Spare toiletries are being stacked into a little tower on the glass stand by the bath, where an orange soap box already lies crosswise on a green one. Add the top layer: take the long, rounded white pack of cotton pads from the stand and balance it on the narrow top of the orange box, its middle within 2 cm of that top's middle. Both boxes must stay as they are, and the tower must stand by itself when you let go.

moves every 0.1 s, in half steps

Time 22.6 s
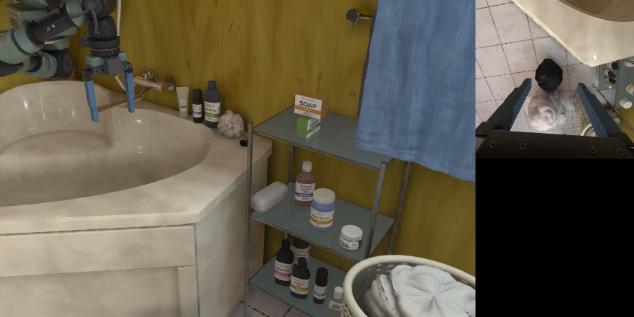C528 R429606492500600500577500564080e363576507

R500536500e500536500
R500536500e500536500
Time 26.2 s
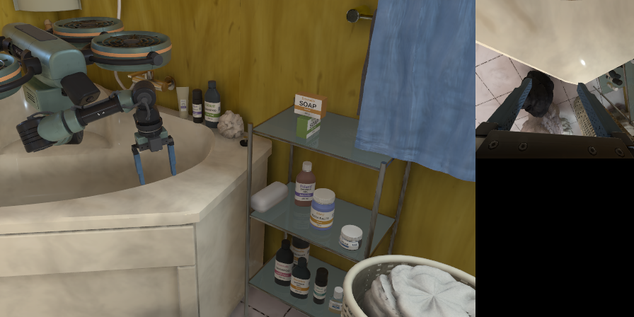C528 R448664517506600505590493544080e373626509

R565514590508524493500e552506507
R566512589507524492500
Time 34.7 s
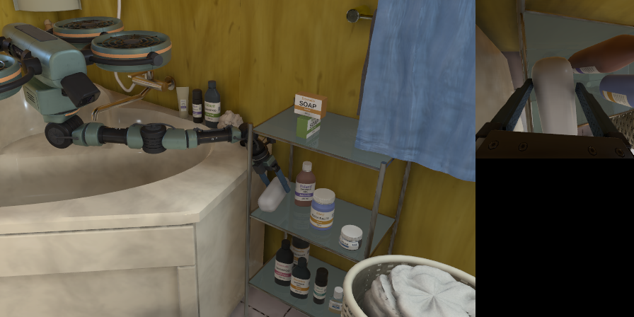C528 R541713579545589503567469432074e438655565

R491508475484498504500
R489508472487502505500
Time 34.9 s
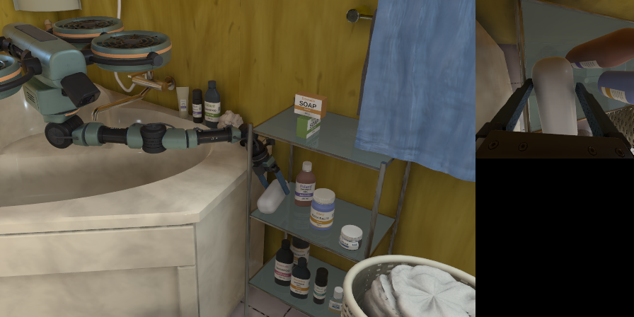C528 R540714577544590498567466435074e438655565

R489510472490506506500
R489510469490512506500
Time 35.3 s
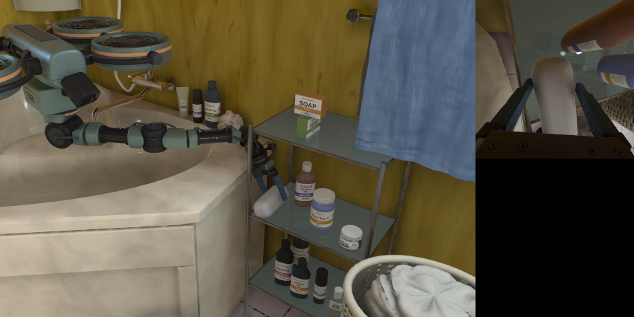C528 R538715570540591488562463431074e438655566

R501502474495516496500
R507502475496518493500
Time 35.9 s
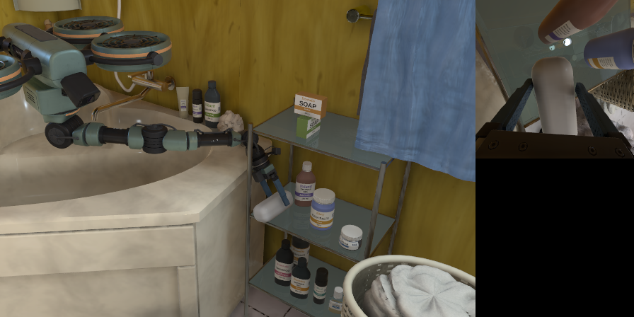C528 R541716563545586477545456422074e438656567

R508500493499506494500
hold
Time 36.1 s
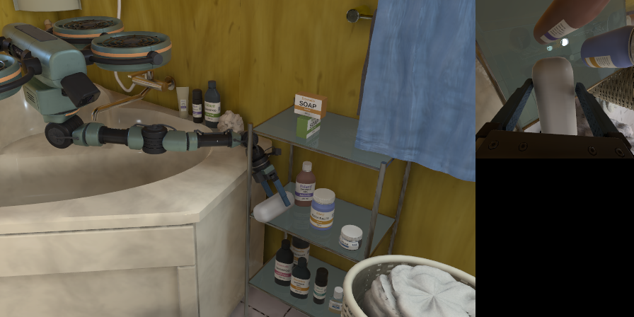C528 R542716563546585476543455422074e438657566

hold
hold
R500500500500500500510
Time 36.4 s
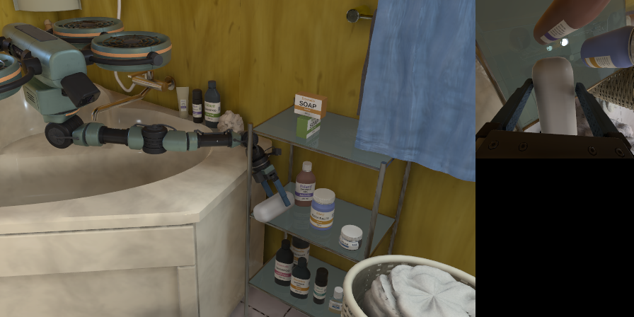C528 R542716563546585476543455422074e438657566

hold
hold
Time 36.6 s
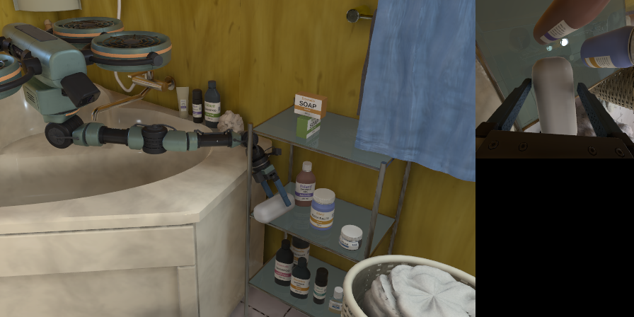C528 R542716563546585476543455422080e438657567

hold
R500496500498498501500
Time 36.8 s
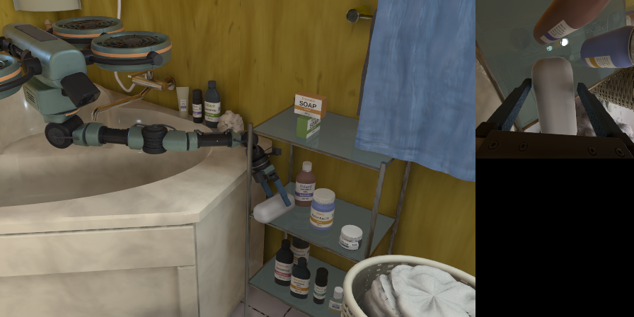C528 R542716563546585476543455422080e438657567

R500490500496494500500
R502484499494492501500
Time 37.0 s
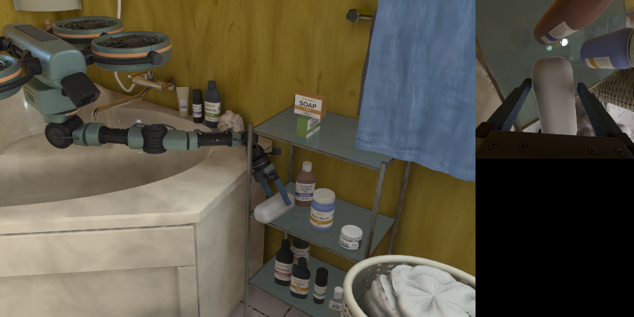C528 R542715563547585476545454423080e438656566

R502482496492492502500
R502478499491490500500
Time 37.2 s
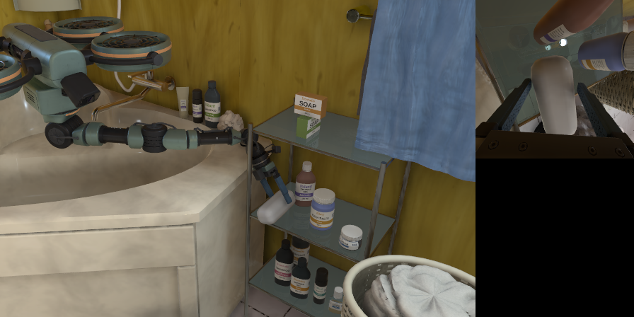C528 R542714562547585475547453425080e438655567

R502476499491492500500
R500472500490492499500
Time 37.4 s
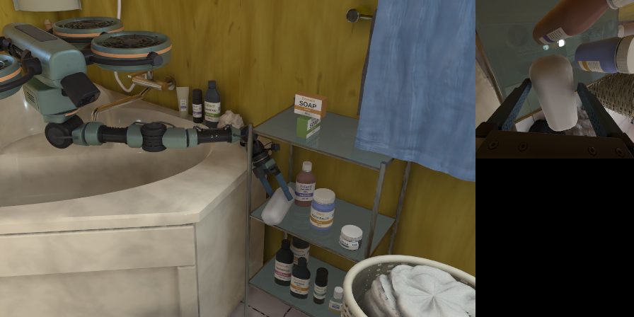C528 R542711562548584474549450429080e438654566

R500468504488492500500
R501464506486488499500
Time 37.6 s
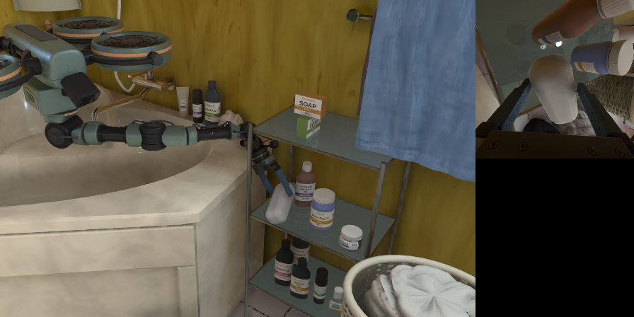C528 R542707562549582471552446433080e437652565

R501464518481482499500e499472494
R499462519478478498500
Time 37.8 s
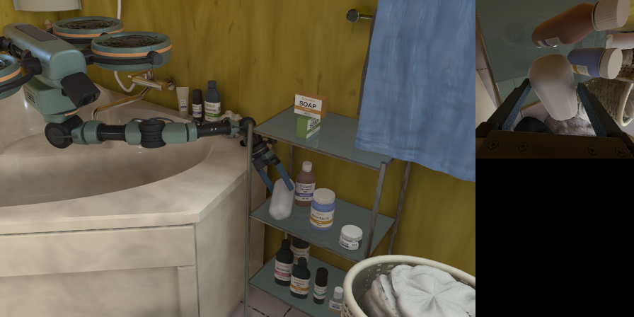C528 R542704564551581470555443439080e437649564

R497462527477474499500
R489460529478472498500
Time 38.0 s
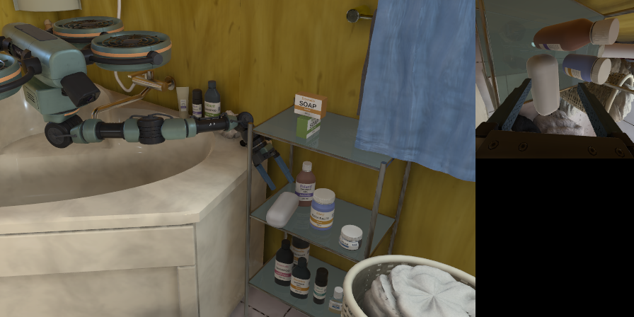C528 R542699567555577467561436452080e436646562

R479450537482472496500
R467440539487472493500
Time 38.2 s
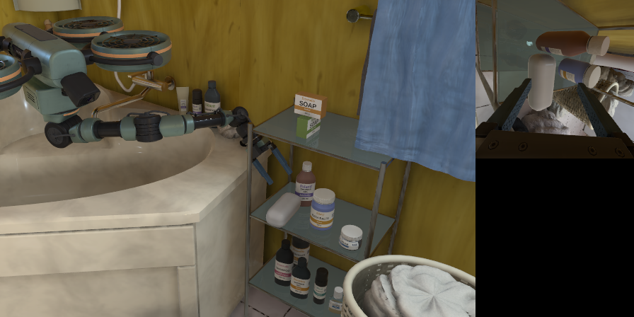C528 R540693571560574468564432464080e435642557

R455436542492472491500
R442436540499472494500e462472429
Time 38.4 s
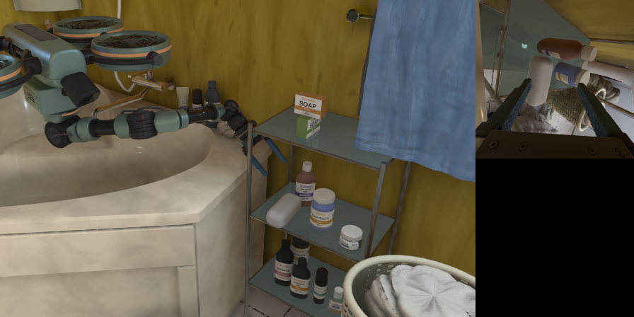C528 R535686576566570472565429474080e431636550

R430436539507474496500e461488428
R422444528514478504500
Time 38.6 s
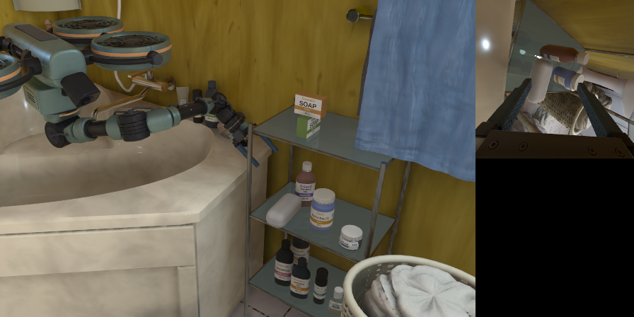C528 R529681579568570478566428478080e427635542

R412460515521482513500
R413478505526486522500
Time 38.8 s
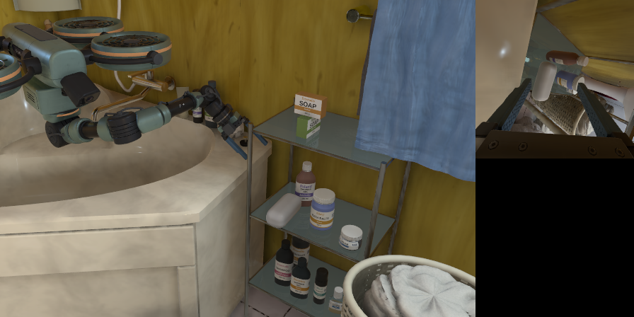C528 R517674582567573490571432479080e421633535

R420492497526490526500
R428500486526494526500e460510454
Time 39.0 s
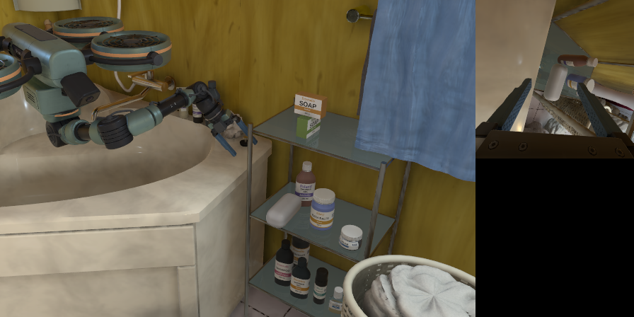C528 R508673581560580500578441476080e417634529

R431504475529494527500e456518451
R438504459530492524500e453532449
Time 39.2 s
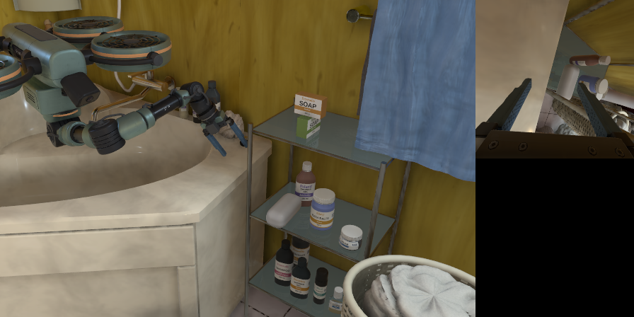C528 R503673579554584507582449473080e412636524

R448502437530492517500e443542445
R467502417528494509500
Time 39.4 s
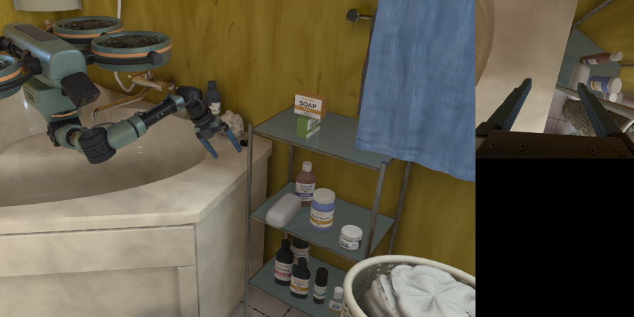C528 R496673574547586519586459471080e406640517

R490502405524496502500
R510508400522500499500
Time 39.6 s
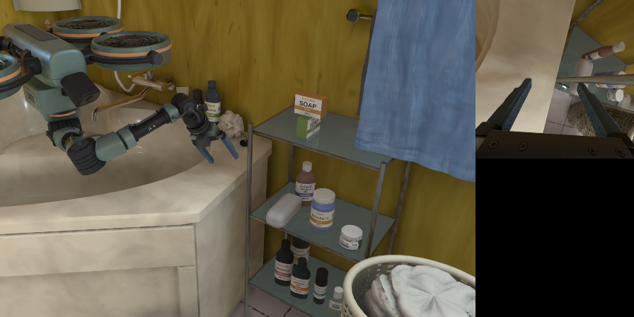C528 R493673561545584530588465468080e400646513

R528516404524506498500
R544526415524514498500
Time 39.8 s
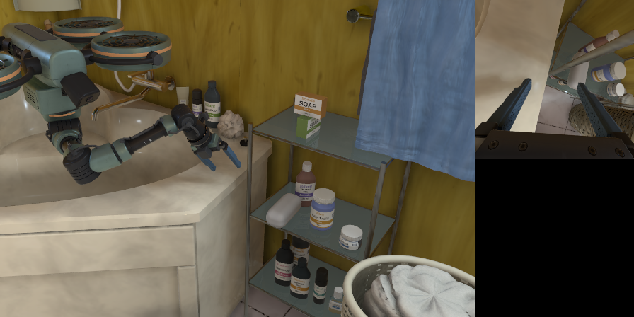C528 R496675550546580537587467463080e398651511

R557534434525522500500e516530507
R564540455526526501500e529526516
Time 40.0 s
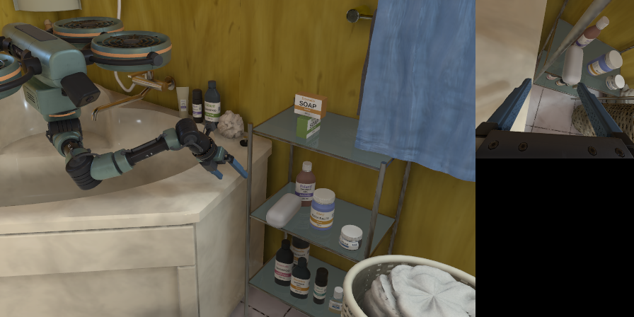C528 R500678544548578541585470456080e400655512

R567544469527526503500e535524521
R566552483526526506500e542530529
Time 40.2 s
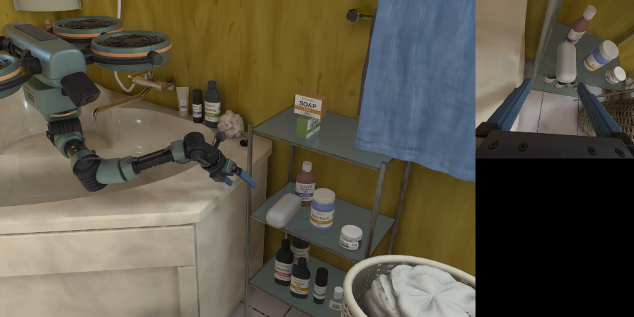C528 R508682540551574544580476446080e404658515

R564560496526526506500e541536532
R558564509525522507500e540532535
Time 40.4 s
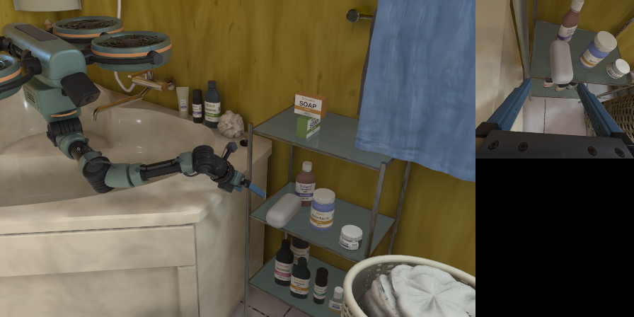C528 R517690538555569547574487434080e409662518

R548564519522516506500e536532535
R536554523518512504500e527528528
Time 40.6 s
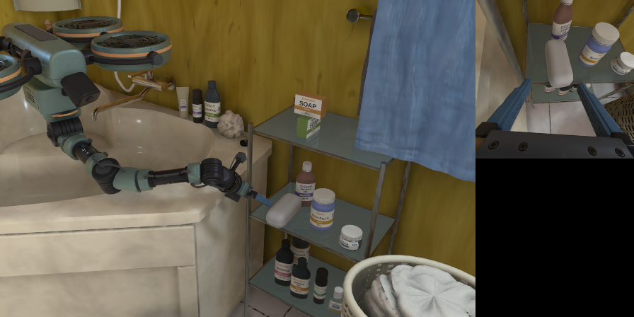C528 R522697540556567550570495429080e413665523

R522540519511508503500
R511524512505504502500
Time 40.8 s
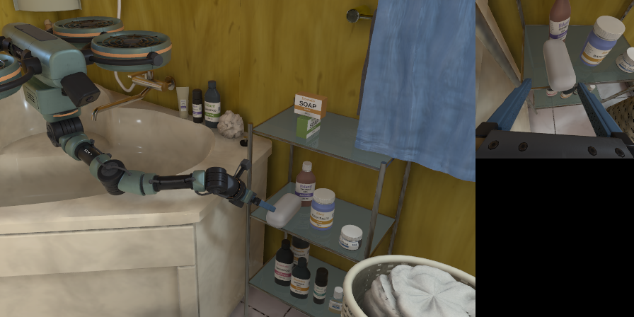C528 R525702543556565551568499426080e415667525

R505508504
hold
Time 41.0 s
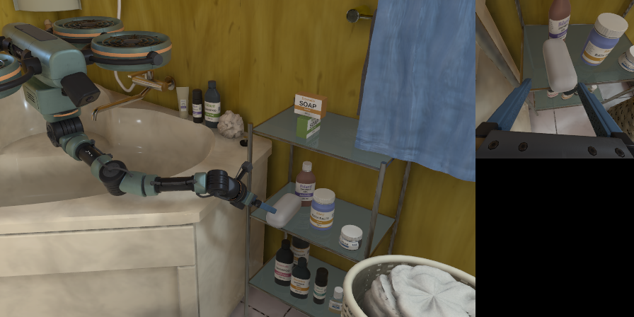C528 R525703543557564551567500426080e415668525

hold
hold
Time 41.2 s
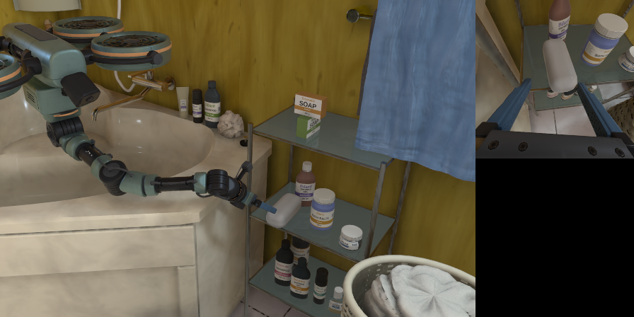C528 R525703543557564551567500426080e415668525

Re500488496
Re498478492
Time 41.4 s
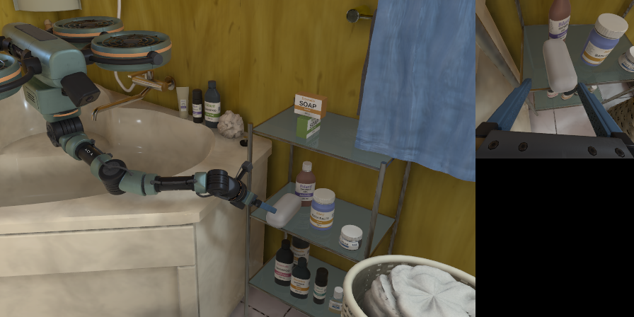C528 R525703543557564551567500426080e415667525

Re497470490
R500500500e498468492
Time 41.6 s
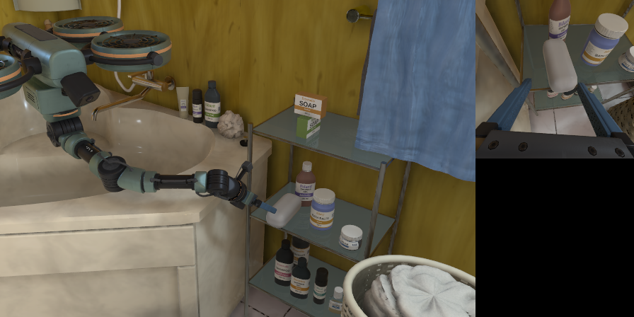C528 R525703543557564551567500426080e415664524

Re502468495
Re498472497
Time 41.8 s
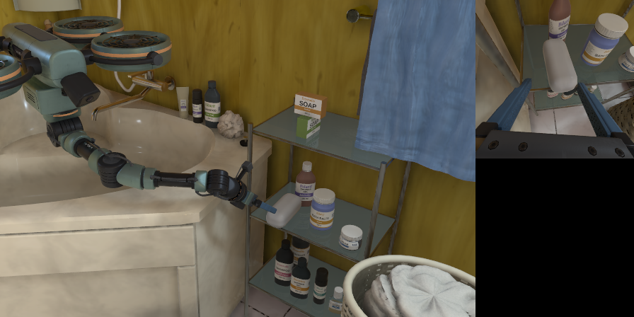C528 R525703543557564551567500426080e415660524

Re499474498
Re500476500
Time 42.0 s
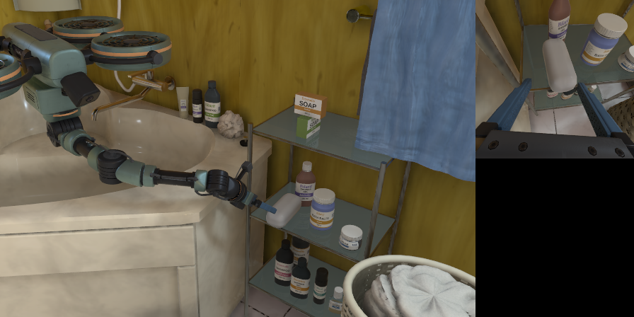C528 R525703543557564551567500426080e415658523

hold
hold
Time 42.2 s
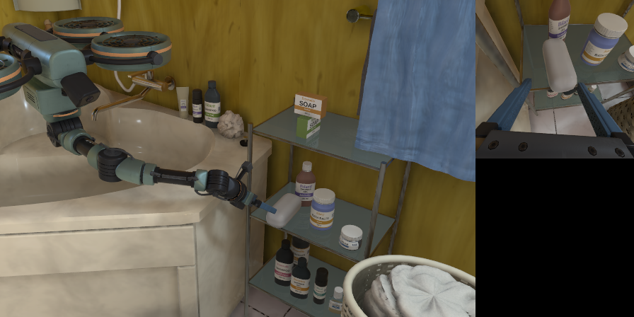C528 R525703543557564551567500426080e415656523

hold
R513502499508508502500
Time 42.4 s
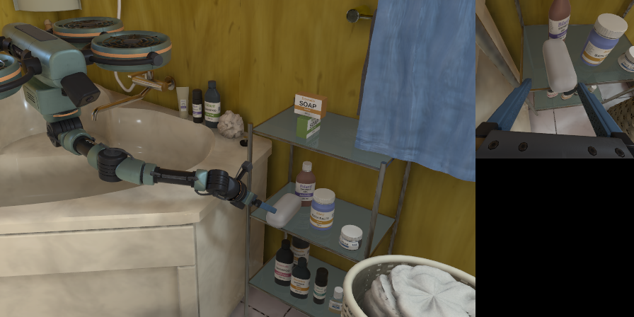C528 R525703543557564551567500426080e415656523

R526506497515518506500
R535508496517524506500
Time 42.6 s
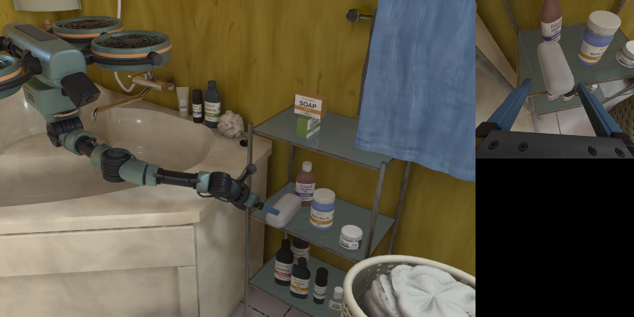C528 R529704543560562551560507420080e417657525

R540510498520528507500
R540512498523530508500
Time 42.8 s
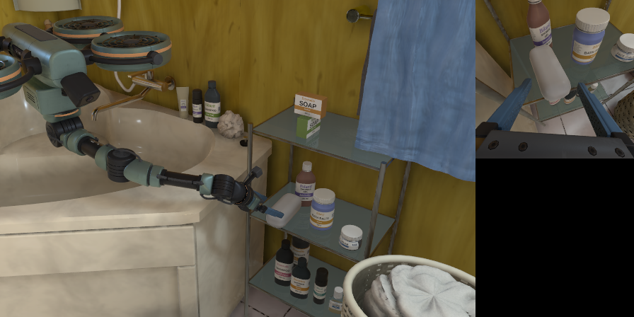C528 R534705543563560549551516415080e420659528

R540512498523530508500
R540514502521530509500
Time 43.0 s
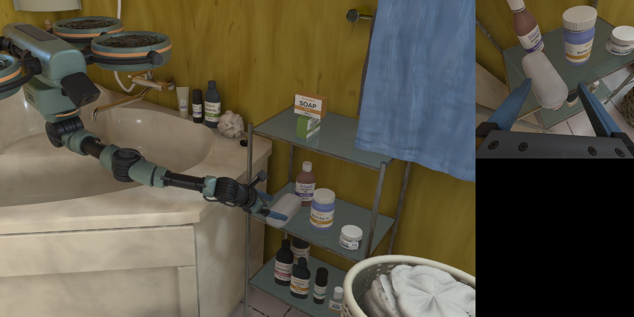C528 R538707543567558547540525412080e422661532

R537516509518528508500
R528518514515522506500
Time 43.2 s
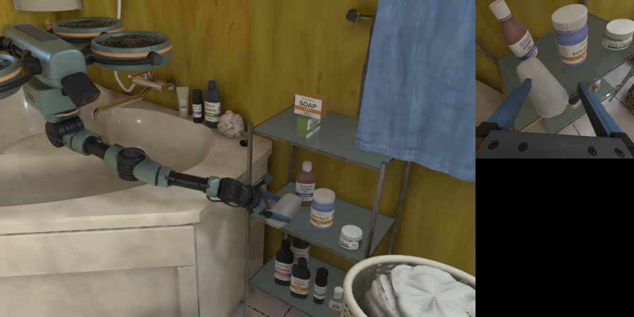C528 R541708544569557544532531410080e425662536

R517518518511516503500
R500510516507506501500
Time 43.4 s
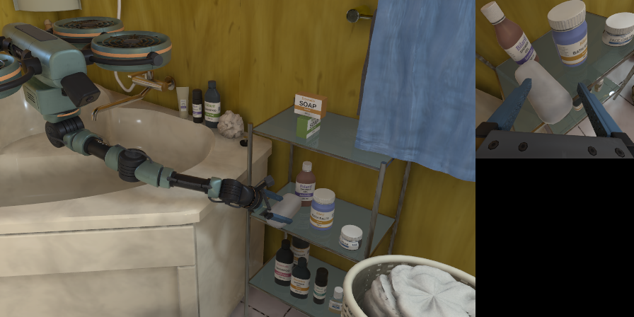C528 R543710546571556543526536410080e425664536

R484502509503498501500
R477500508500494500500
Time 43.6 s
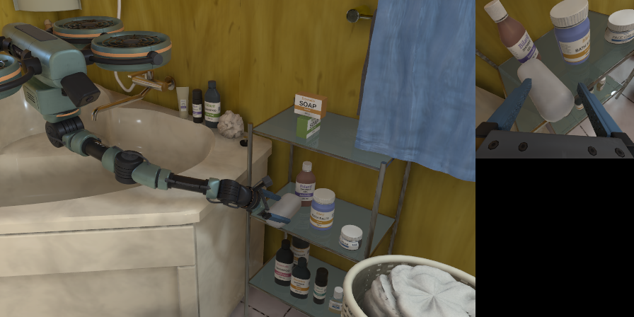C528 R542710547571556544526536411080e423664534

R474500510500492500500
R473500509500492500500
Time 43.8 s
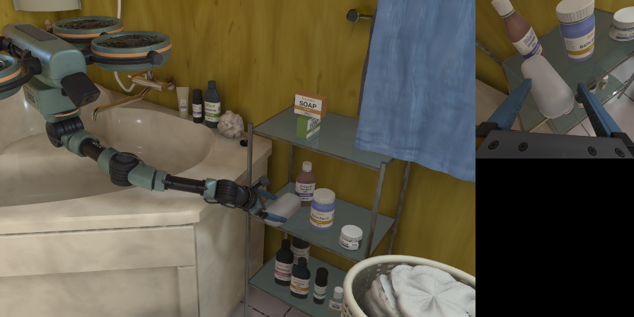C528 R539710548570556546529536411080e421663530

R474500508500492500500
R474500508500492500500
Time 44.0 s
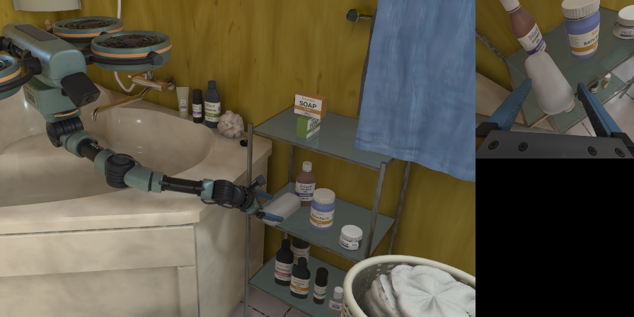C528 R535710549568556548532536413080e418663528

R473500509500492500500
R475498505500492500500
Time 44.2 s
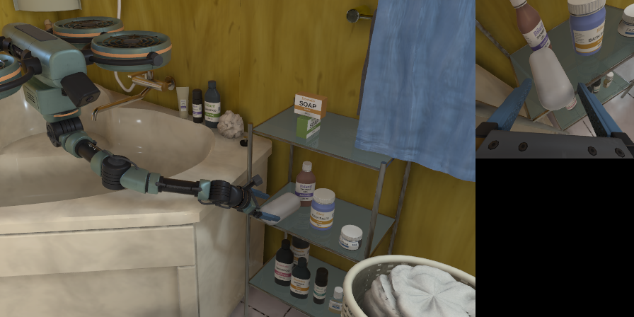C528 R533710550567556549534536413080e416663525

R478496501497492499500
R481490495495490498500
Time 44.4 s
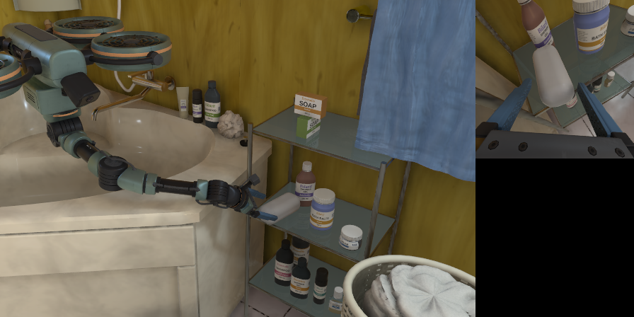C528 R530710550565556551538535414080e414663523

R483486491489488497500
R488488491480484493500
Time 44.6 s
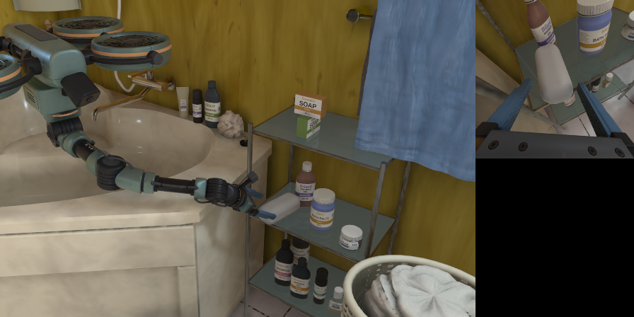C528 R528708548564558551543529414080e413662522

R492492493474478491500
R494494497474476490500
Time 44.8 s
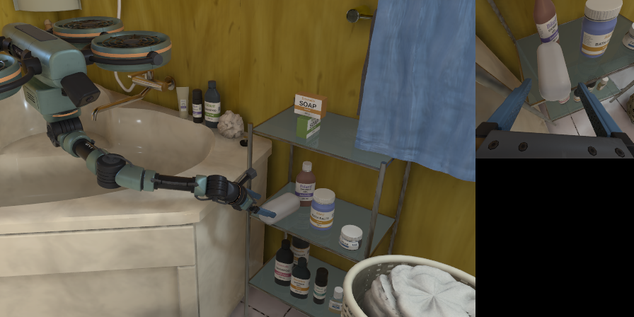C528 R527707548561561551551519416080e414660522

R496496498474476490500
R497496499474478491500
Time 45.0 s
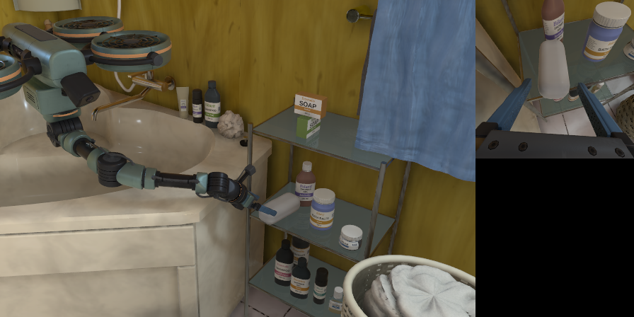C528 R527707547560563550557511419080e414660523

R497498499477482492500
R498500501488490495500
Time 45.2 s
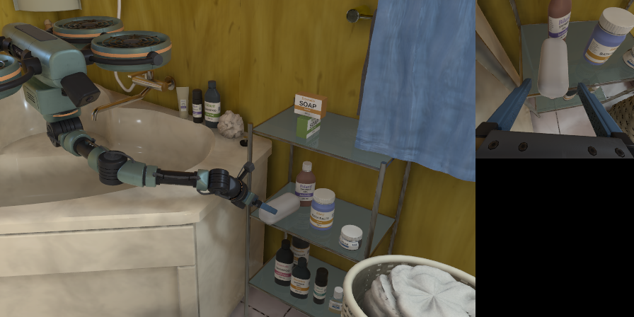C528 R527707547558565549564500423080e415658523

R500500500
R500500500500500500500
hold
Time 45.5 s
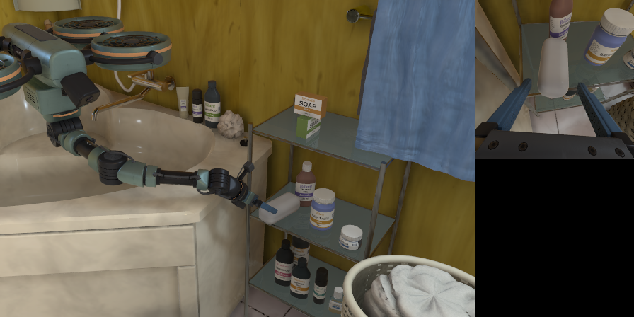C528 R527707548558565549564500423080e415658523

R503500501
R508506507502498499500
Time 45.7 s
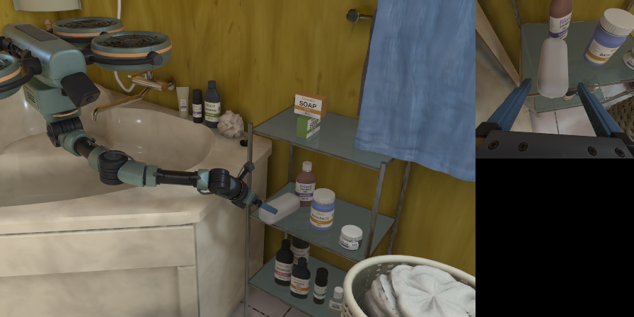C528 R527707548558565549564500423080e415658524

R513514515502496496500
R518524520504496495500
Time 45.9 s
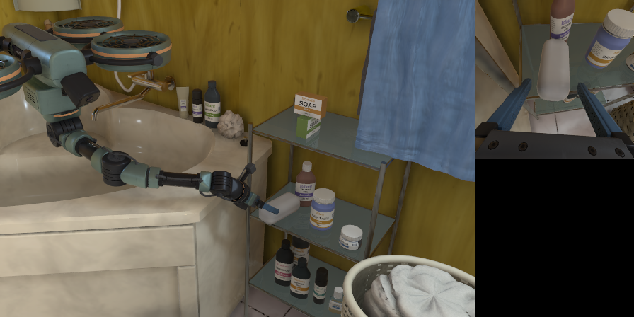C528 R529709550558564551566500425080e417660525

R523528524506498494500
R522530522504498495500
